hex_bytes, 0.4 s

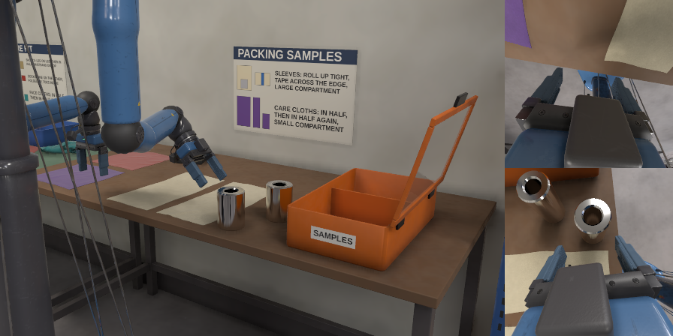R -117 431 1433, 56 74 -37, -49 -6 -87, 94. L -528 460 1629, 0 100 0, 83 0 -55, 94. Base. Camera 560, 0 27 96, 100 0 0

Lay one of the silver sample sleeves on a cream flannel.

80888396B7E988192A0007357B6855800800800000800800800
